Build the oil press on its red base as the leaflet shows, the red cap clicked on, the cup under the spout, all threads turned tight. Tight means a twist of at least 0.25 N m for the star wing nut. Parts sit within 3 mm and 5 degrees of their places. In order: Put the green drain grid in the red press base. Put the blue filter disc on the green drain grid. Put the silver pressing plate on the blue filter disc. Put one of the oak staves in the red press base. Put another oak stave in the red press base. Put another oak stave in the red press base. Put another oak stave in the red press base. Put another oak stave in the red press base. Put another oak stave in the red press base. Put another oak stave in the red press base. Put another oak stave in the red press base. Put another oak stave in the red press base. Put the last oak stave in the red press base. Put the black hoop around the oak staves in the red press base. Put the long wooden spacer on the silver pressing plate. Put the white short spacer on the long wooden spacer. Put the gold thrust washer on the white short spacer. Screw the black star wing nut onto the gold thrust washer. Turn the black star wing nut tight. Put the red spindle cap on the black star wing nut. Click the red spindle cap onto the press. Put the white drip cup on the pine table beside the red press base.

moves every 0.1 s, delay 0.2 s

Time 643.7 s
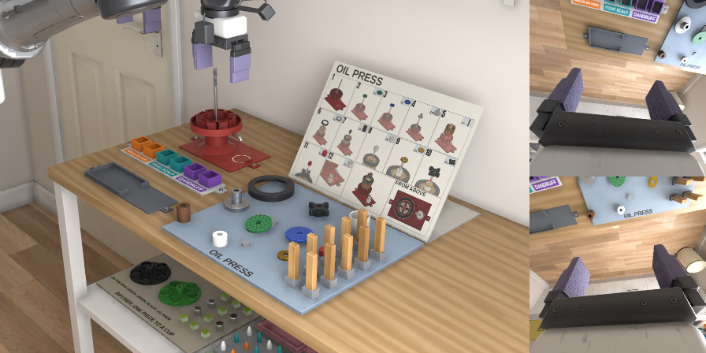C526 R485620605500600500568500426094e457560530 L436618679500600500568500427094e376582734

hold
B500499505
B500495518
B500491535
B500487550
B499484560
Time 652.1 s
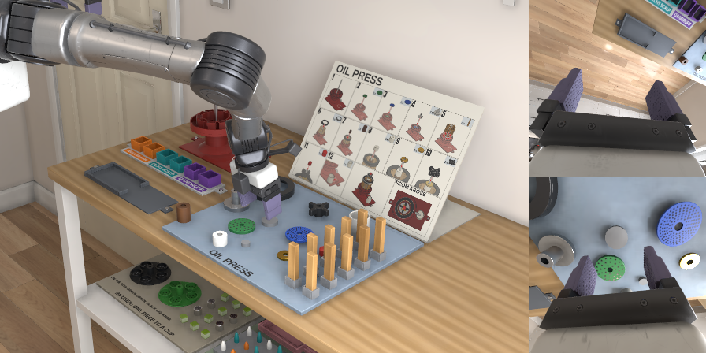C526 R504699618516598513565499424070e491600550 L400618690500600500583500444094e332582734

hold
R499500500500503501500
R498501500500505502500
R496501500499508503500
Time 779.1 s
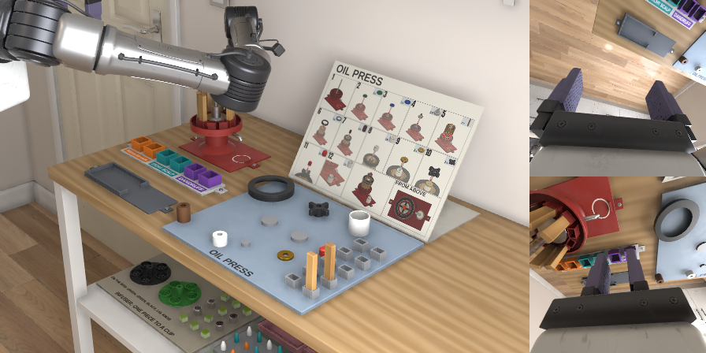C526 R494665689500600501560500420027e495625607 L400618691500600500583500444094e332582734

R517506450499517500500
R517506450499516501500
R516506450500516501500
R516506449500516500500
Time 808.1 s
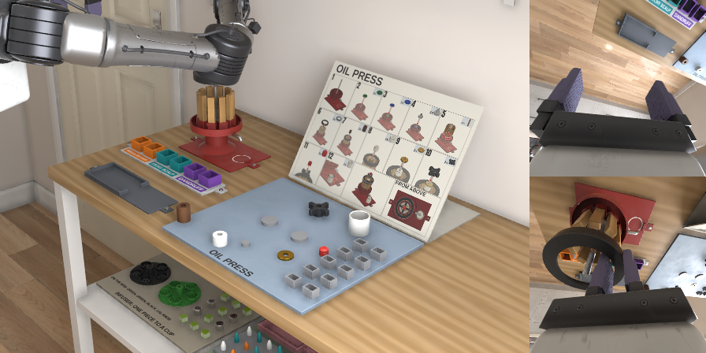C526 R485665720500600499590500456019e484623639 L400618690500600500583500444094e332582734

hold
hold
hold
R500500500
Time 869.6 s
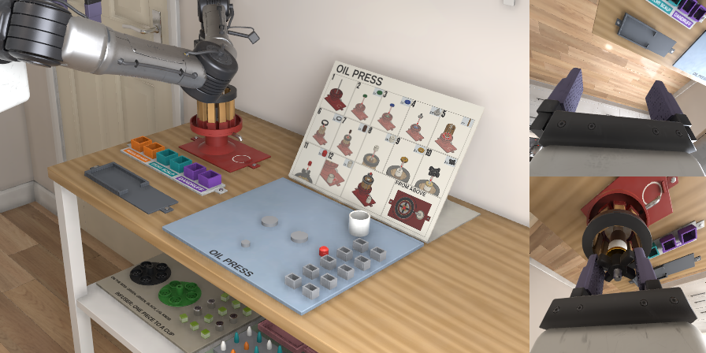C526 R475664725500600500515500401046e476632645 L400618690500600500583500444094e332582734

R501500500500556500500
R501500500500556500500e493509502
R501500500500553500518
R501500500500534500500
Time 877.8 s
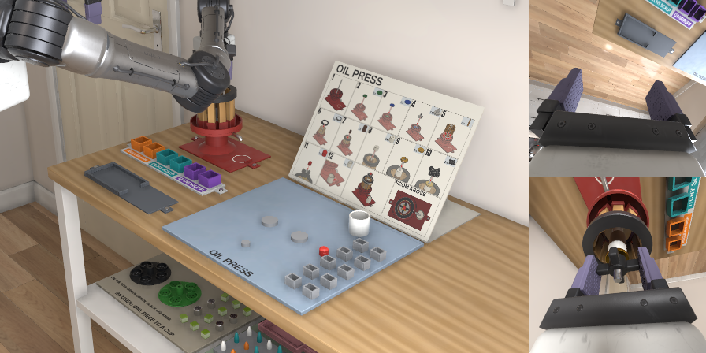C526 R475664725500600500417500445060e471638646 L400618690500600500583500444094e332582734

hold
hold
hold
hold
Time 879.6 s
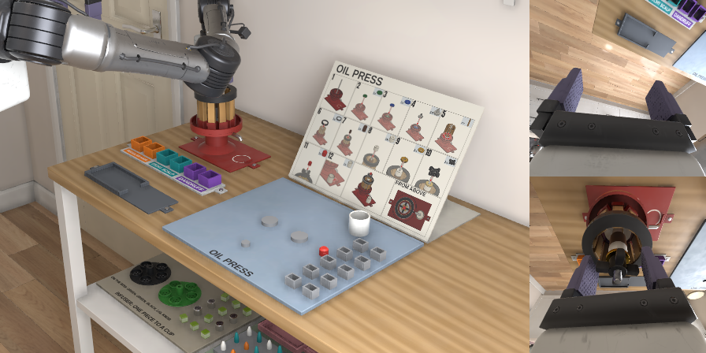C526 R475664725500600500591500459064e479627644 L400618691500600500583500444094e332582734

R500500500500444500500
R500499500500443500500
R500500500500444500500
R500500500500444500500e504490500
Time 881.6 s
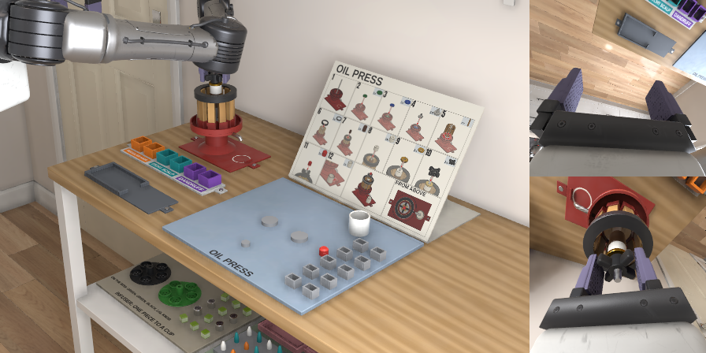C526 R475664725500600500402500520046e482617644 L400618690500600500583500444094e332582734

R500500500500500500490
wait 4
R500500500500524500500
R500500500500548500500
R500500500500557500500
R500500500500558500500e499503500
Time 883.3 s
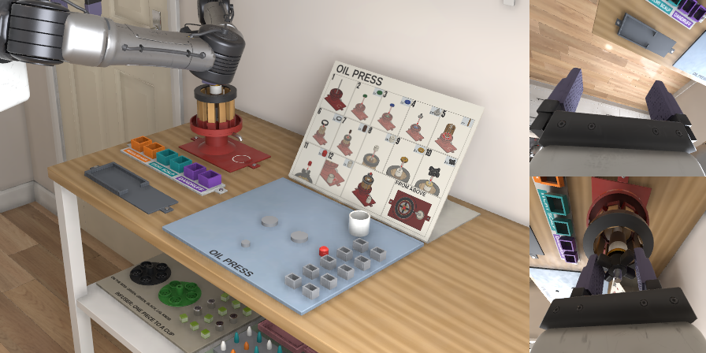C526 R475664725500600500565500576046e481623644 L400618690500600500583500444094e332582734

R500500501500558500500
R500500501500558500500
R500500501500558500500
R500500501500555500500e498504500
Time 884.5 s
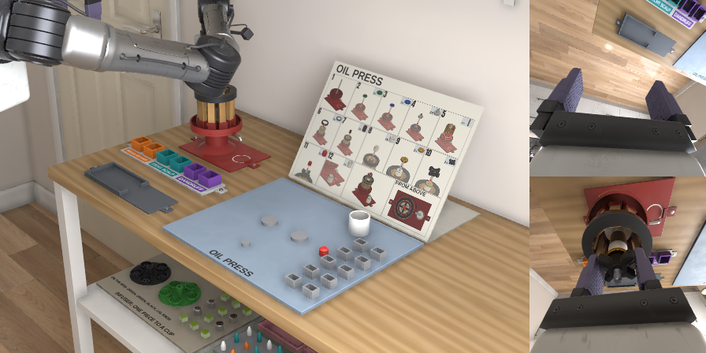C526 R475664725500600500571500429046e478629644 L400618690500600500583500444094e332582734

R501500500500512500500
R501500500500512500500
R501500501500508500500
hold
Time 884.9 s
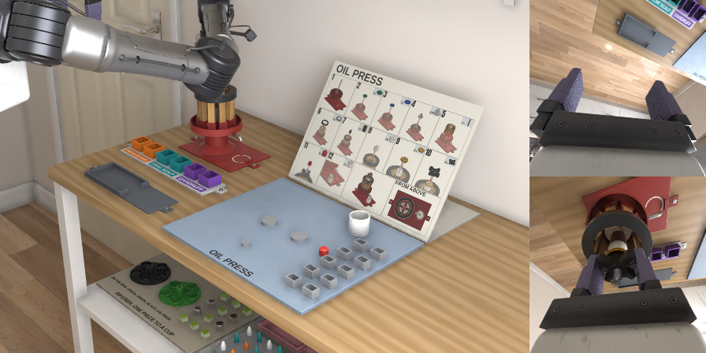C526 R475664725500600500559500419046e477630644 L400618691500600500583500444094e332582734

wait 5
R501500500500502500514
hold
hold
hold
hold
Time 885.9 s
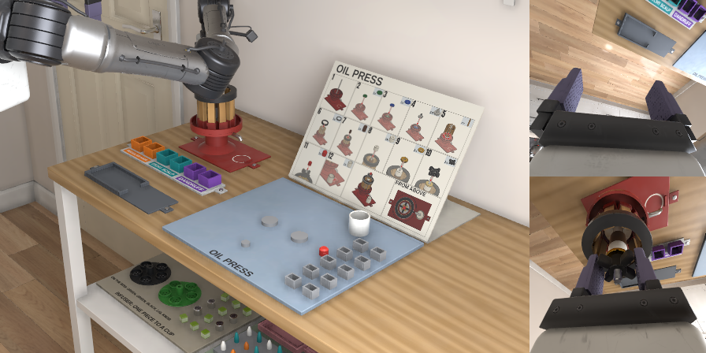C526 R475664725500600500557500418046e477630644 L400618691500600500583500444094e332582734

hold
hold
hold
hold
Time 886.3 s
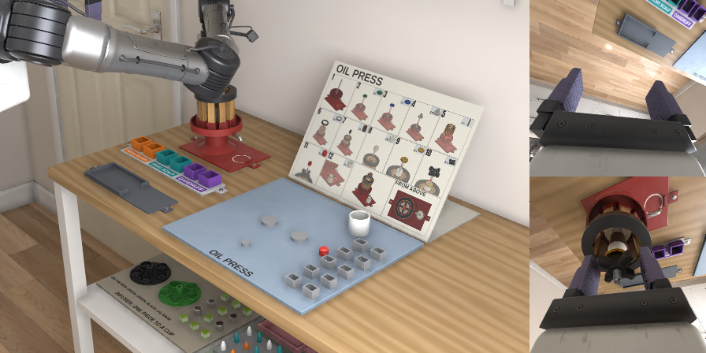C526 R475664725500600500556500417060e477630644 L400618690500600500583500444094e332582734

hold
R499492500
R500481500
R502468497500502500500
R505462491500504500473e512480494
R511468475500505500500e524475477
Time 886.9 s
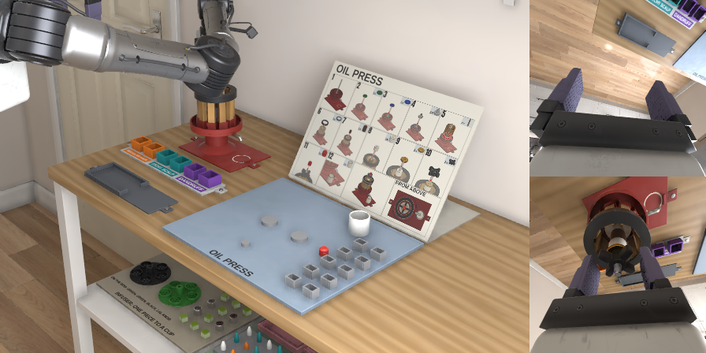C526 R475659725500600500555500417060e478627644 L400618691500600500583500444094e332582734

R518481460500506500500e532475460
R522495451500506500500e529488452
R522504448499506500500e523499449
R521510449499505501500e519501447
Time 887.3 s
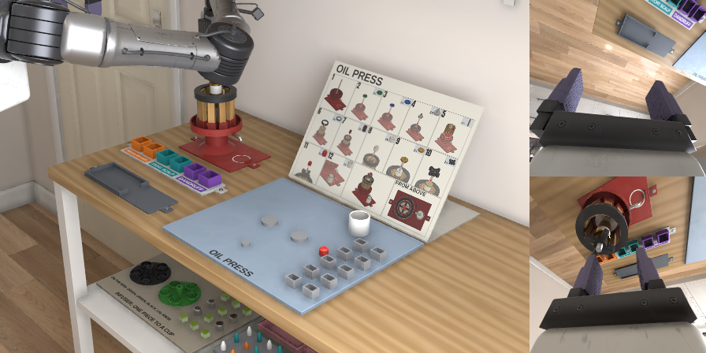C526 R481647713501600501548500413042e490618630 L400618690500600500583500444094e332582734

R522512450500505501500e515501447
R523514450500505500500
R522517451500505500500
R521519452499505500500
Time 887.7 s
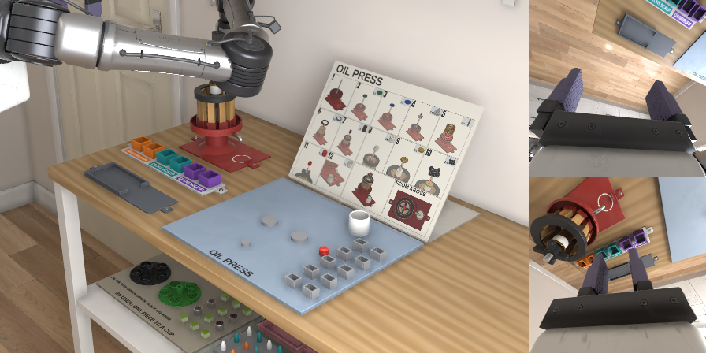C526 R490651691500600501541500409033e497619607 L400617691500600500583500444094e332582734

R521520453499505500500
R521521453500505500500
R520521453500505500500
R520521453500505500500
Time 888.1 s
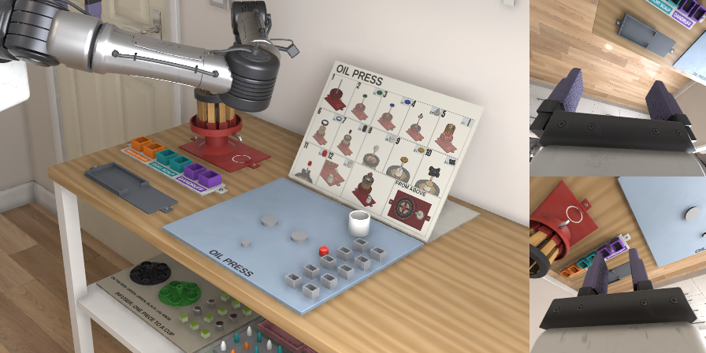C526 R500660670501600500534500406033e498616585 L400618691500600500583500444094e332582734

R521521454500505500500
R521521453500505500500
R521521453500505501500
R521521453500505500500
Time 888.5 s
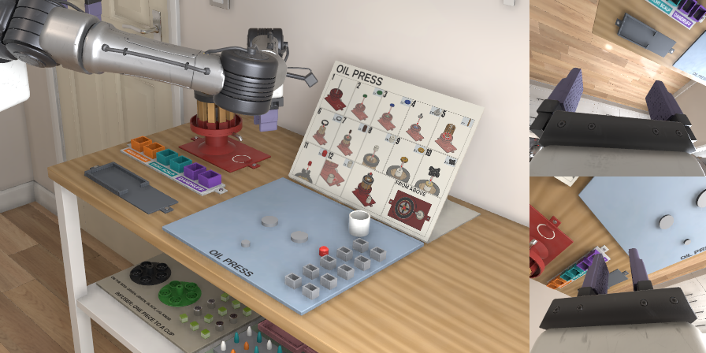C526 R509669649501600500527500404033e496609567 L400618691500600500583500444094e332582734

R521520454500505500500
R521520454500505500500
R520521453500505500500
R520521453500505500500
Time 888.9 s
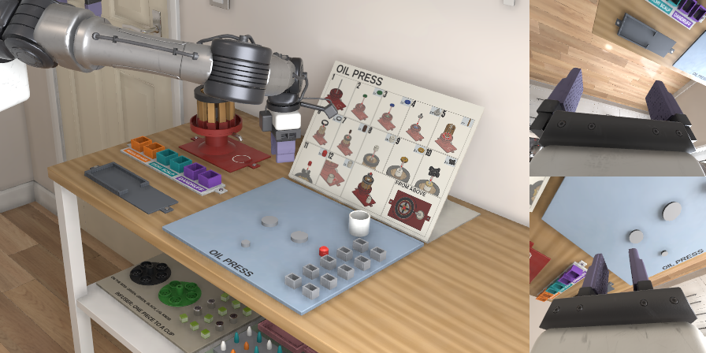C526 R518678629500600500520500402033e493600556 L400618690500600500583500444094e332582734

R521521453500505500500
R521520453500505500500
R520520454499505500500
R519520458499505500500
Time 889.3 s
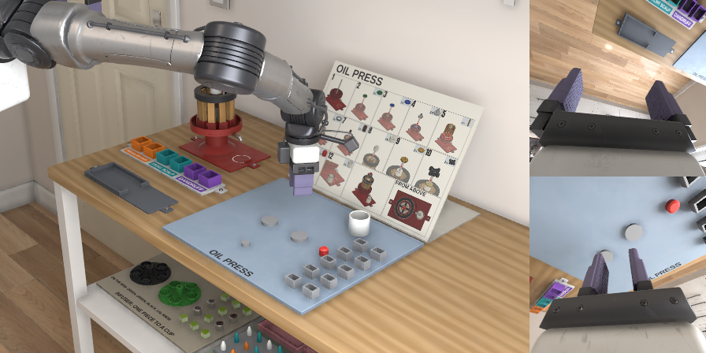C526 R527687608500600500512500401033e491594551 L400618690500600500583500444094e332582734

R516520464500504500500
R510518476500503499500
R505516488500502499500
R501509497500501500500
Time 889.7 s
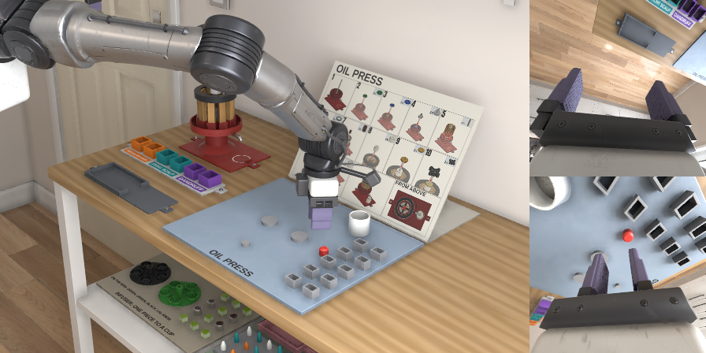C526 R535696591500600500506500400033e491594550 L400618690500600500583500444094e332582734

hold
hold
R500500500
R500503500
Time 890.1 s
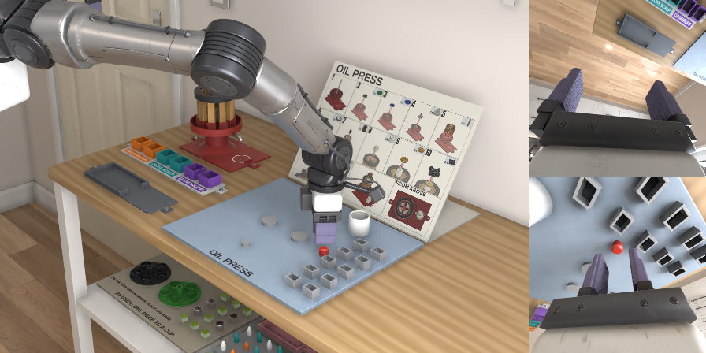C526 R535699589500600500504500400033e491596551 L400618691500600500583500444094e332582734

R500505500
R500506500
R500506500
R500506500
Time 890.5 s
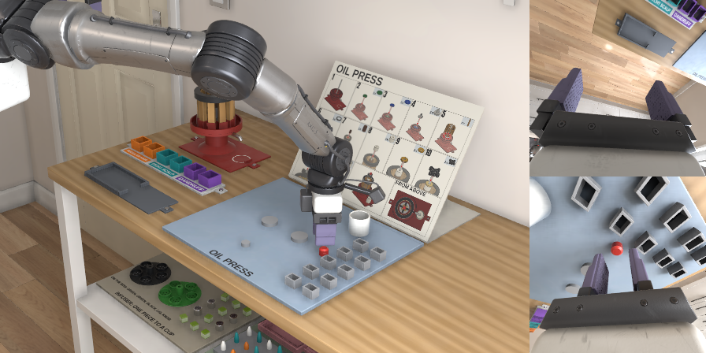C526 R535700589500600500504500400033e491597551 L400618690500600500583500444094e332582734

R500505500
R501505500
R501506500
R500506501
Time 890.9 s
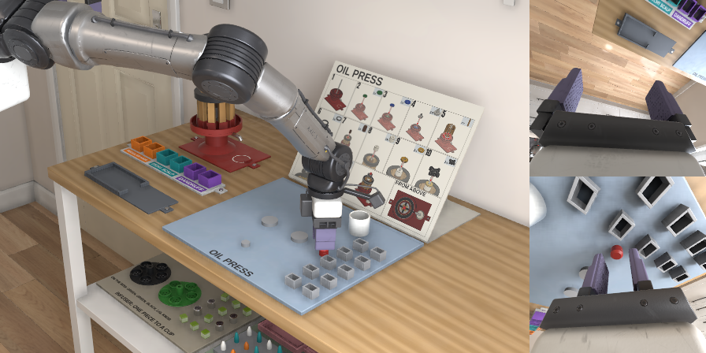C526 R535703589500600500504500400033e492599552 L400618690500600500583500444094e332582734

R500506501
R500505500
R500505500
R500505500
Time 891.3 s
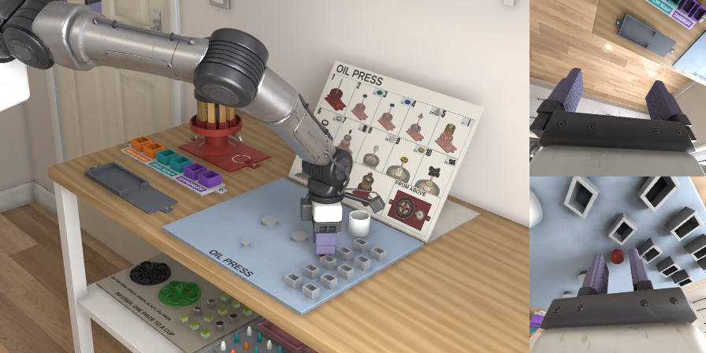C526 R535706590500600500504500400033e492601553 L400618690500600500583500444094e332582734

R500506500
R500505500
hold
hold
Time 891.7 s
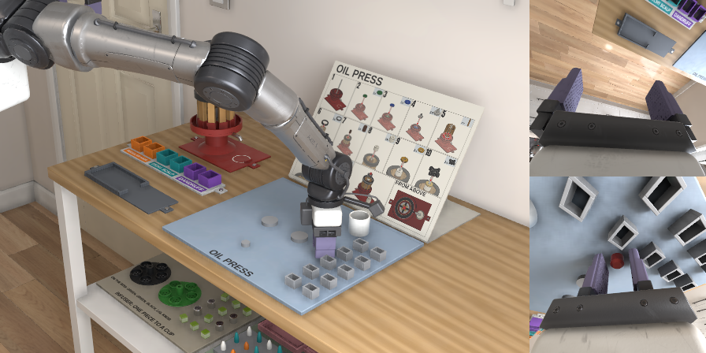C526 R535708589500600500504500400033e492602554 L400618690500600500583500444094e332582734

R500500500500500500467
hold
hold
hold
hold
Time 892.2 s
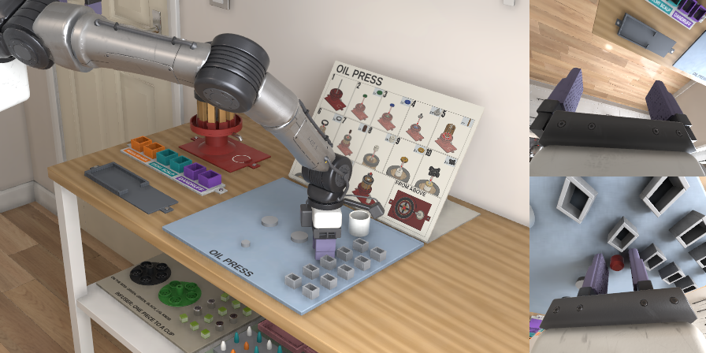C526 R535708589500600500504500400026e492603554 L400618690500600500583500444094e332582734

hold
hold
hold
R500492500
R500483502
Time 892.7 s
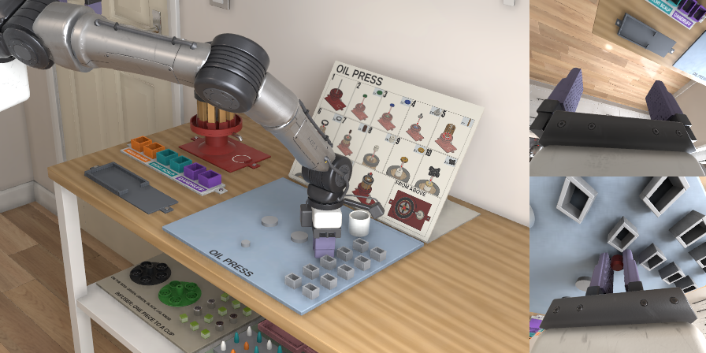C526 R535708589500600500504500400018e492603554 L400618690500600500583500444094e332582734

R497473508500496500500
R492468518500492500500
R487471531500491500500
R482477540500490500500
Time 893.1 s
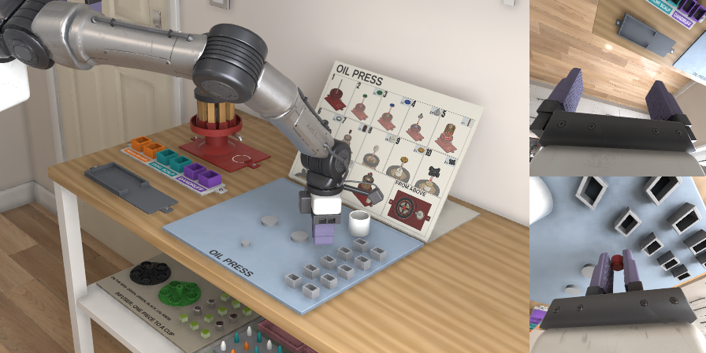C526 R534698593501600500510500401018e491596551 L400618690500600500583500444094e332582734

R480480545500490500500
R480480545500490500500
R480480545500490501500
R479480545500490501500
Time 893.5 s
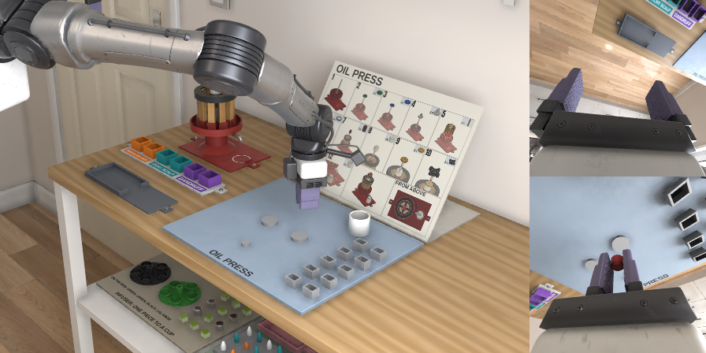C526 R525688612501600500525500403018e492597552 L400618690500600500583500444094e332582734

R480480546500490500500
R480480546500490500500
R480480545500490500500
R480480545500490500500
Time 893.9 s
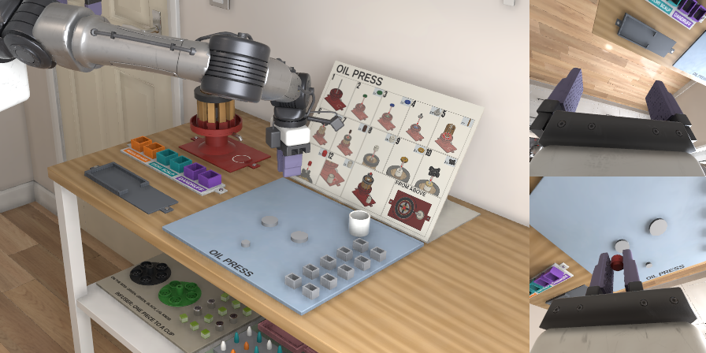C526 R517679632500600500539500408018e494604559 L400618690500600500583500444094e332582734

R480480545500490500500e507519531
R480480546500490500500
R480480546500490500500
R480481545500491501500
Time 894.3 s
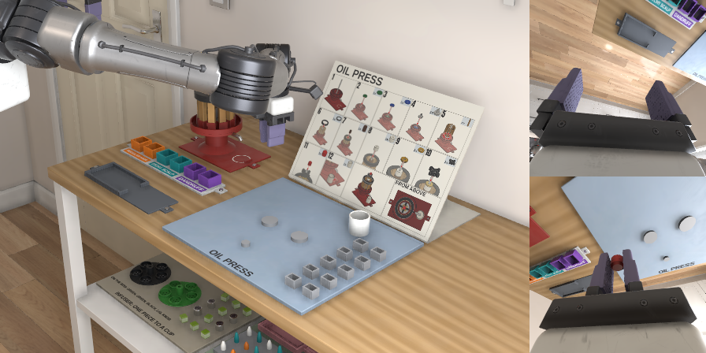C526 R508670651501600500553499415018e497612571 L400618690500600500583500444094e332582734

R480480545500491501500
R480480545500490500500
R479480545500490500500
R479481545500490500500
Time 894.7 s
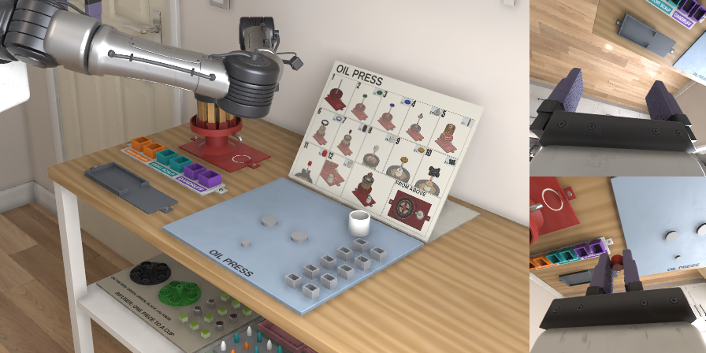C526 R499661671500600499565500424018e498619590 L400618690500600500583500444094e332582734

R480483546500490500500
R479485547500490500500
R479488547501490500500e490497549
R479490548501490500500
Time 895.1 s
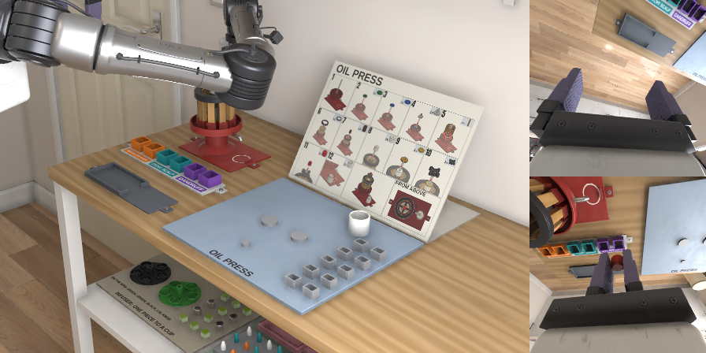C526 R490654691500600499575500434018e495621611 L400618690500600500583500444094e332582734

R479493548500490500500
R478497548500490500500
R480500544501491500500
R483503538501492500500
